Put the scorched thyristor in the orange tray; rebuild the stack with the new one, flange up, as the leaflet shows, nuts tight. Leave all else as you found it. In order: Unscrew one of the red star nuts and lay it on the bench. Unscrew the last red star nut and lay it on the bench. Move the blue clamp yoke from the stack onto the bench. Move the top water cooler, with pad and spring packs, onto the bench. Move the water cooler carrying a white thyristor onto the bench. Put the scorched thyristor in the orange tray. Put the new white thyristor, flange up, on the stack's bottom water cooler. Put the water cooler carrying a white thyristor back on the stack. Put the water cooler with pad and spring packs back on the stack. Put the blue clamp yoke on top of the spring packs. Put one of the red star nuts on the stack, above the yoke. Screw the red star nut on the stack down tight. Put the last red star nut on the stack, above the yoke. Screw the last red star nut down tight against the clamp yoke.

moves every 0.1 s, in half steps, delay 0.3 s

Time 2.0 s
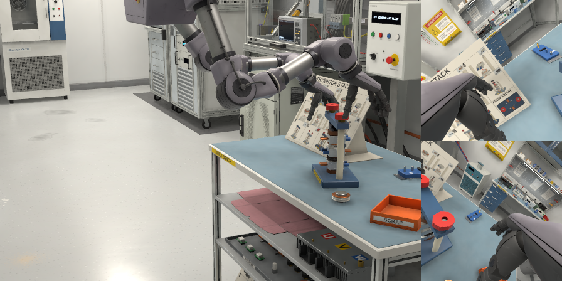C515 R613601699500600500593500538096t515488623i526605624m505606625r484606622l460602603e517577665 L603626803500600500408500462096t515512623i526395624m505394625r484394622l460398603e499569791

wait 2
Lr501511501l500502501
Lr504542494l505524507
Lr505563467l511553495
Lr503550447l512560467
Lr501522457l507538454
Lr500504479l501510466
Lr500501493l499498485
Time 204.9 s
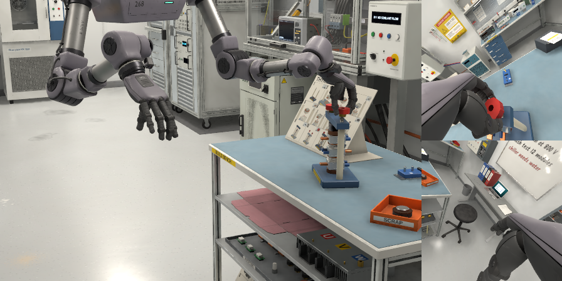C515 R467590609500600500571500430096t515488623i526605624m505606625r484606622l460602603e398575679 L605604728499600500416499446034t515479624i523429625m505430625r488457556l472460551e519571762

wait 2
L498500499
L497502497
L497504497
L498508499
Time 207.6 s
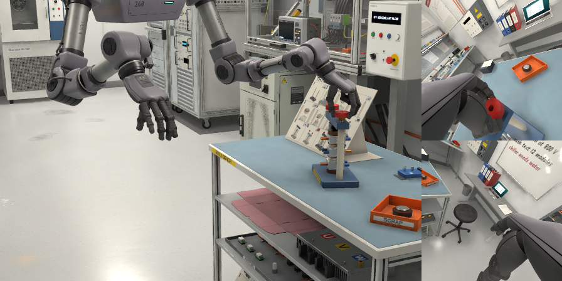C515 R467590609500600500571500430096t515488623i526605624m505606625r484606622l460602603e398575679 L604608728501600500413501548034t516479624i523430625m505431625r488457556l472460551e518578785

Lt500501500m500499500
Li500499500m500498500
Lt500505500i500495500m500494500
Lt500506500i501492500m500491500r500502505l500501504
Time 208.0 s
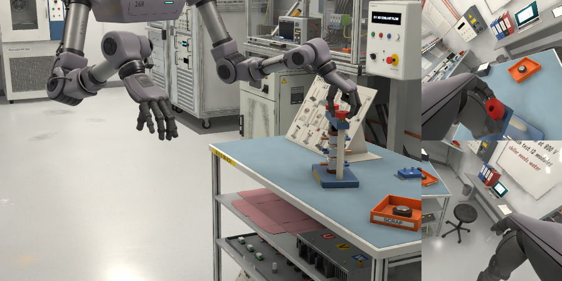C515 R467590609500600500571500430096t515488623i526605624m505606625r484606622l460602603e398575679 L604608728501600500414501550038t515481624i523428625m505429625r488457556l472460551e519578786

Lm500493500r500501505
Lt500502500r500500506l500501505
Lr500501506l500501504
Ll500501504
L519498505500498500500r500501503l500501503
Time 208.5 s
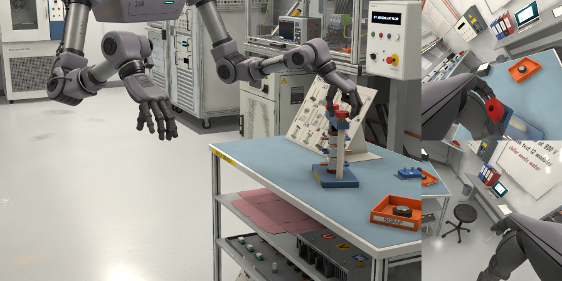C515 R467590609500600500571500430096t515488623i526605624m505606625r484606622l460602603e398575679 L604608728501600500414501550051t515487624i523421625m505421625r488459559l473461554e519578786

L550494513500492500500
L565492511500486500500
L560494493500486500500t500497500
L541498471500486500500t500494500
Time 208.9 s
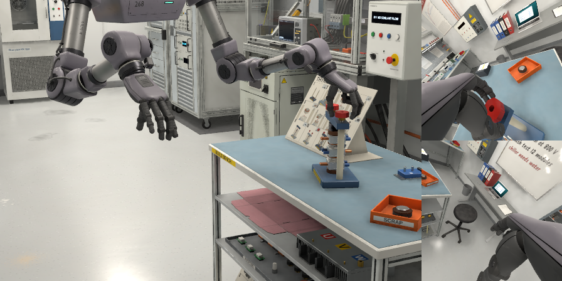C515 R466590609500600500571500430096t515488623i526605624m505606625r484606622l460602603e398575679 L607607729500600500413500549052t515487624i524420625m505420625r489460565l473462559e523576786

L516500455498486499500t502494500
L490502452498486499500t502496500
L465502460500486500500t505498500
L451506481500484500500t505503500
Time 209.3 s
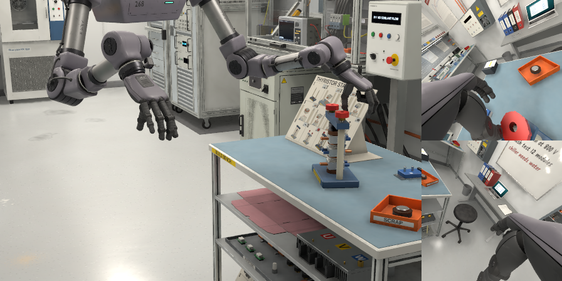C515 R467590609500600500571500430096t515488623i526605624m505606625r484606622l460602603e398575679 L618607728500600500409500541054t513488624i524420625m505420625r489460566l473462559e529573781

L446508510500484500500t504508501
L459510537502486501500t501511501
L478510558502486501500t496514501
L496506555502490501500t494513500
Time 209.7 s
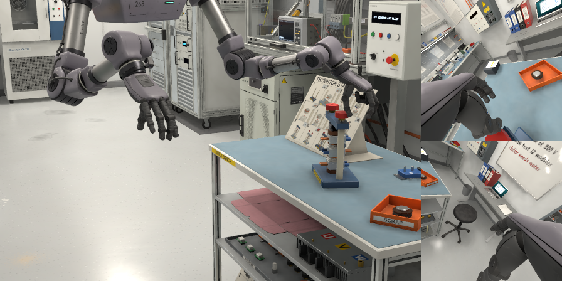C515 R467590608500600500571500430096t515488623i526605624m505606625r484606622l460602603e398575679 L612606720500600499405501530042t518476623i524420625m505420625r489460566l473462559e522574774

L504506538t487507500
L505500512t490499500
Lt493496500
Lt497494500
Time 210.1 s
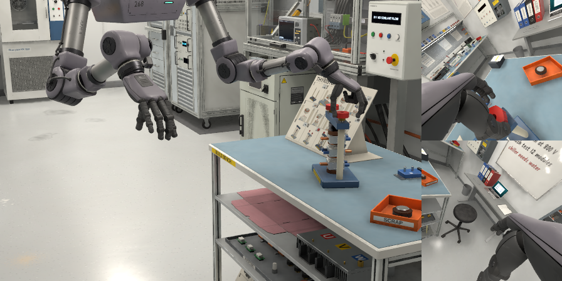C515 R466590608500600500571500430096t515488623i526605624m505606625r484606622l460602603e398575679 L608607728500600499402500522059t523493624i524420625m505420625r489460566l473462559e519577779

Lt499494500
L504500501500498500500t500494500
L520500511500494500500t501494500
L538500520500488500500t502494500
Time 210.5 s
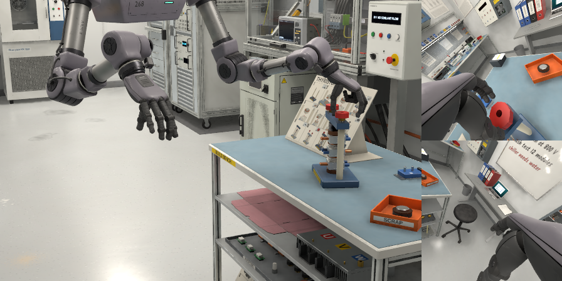C515 R467590609500600500571500430096t515488623i526605624m505606625r484606622l460602603e398575679 L609607730500600500402500522057t512491624i524420625m505420625r489460566l473462559e520577781

L550498507501486498500t503493500
L546498481501486498500t504493500
L525500461500486500500t503496500
L502500453500486500500t504497500
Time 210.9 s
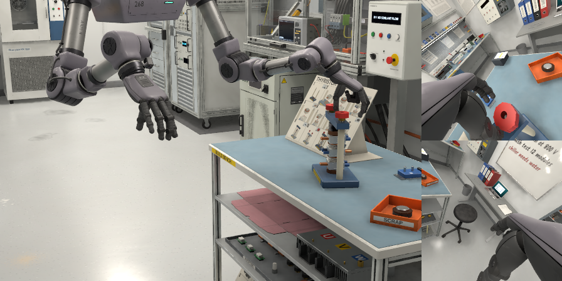C515 R467590609500600500571500430096t515488623i526605624m505606625r484606622l460602603e398575679 L614607733500600500401500516053t512488624i524420625m505420625r489460566l473462559e524575780

L476502458500486500500t505500501
L455506474500484500500t505504501
L448508501500484500500t503508501
L452508527500486500500t500512501
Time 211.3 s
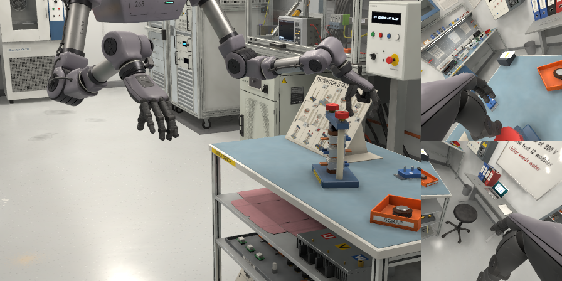C515 R467590609500600500571500430096t515488623i526605624m505606625r484606622l460602603e398575679 L618607726500600500400500506044t513479624i524420625m505420625r489460566l473462559e526572771

L470508550502488501500t495514501
L492508562502486501500t494515501
L521506561504486501500t490507500
L541502540502488501500t492496500
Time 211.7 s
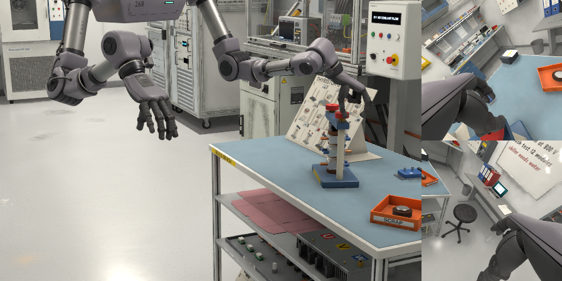C515 R467590608500600500571500430096t515488623i526605624m505606625r484606622l460602603e398575679 L609607725501600499400501495046t526481624i524420625m505420625r489460566l473462559e518575772

L548498505500488500500t491490500
L544498481500486500500t495487500
L525496459500486500500t500487500
L502498447501484498500t506490500
